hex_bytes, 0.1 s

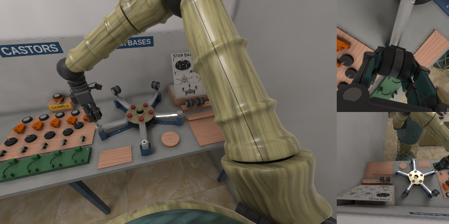R -368 453 492, 1 100 -2, 54 -2 -84, 44. Base. Head -24 42. Camera 625, 0 66 75, 100 0 0

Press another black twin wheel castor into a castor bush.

809803830800800800C61800800800800800
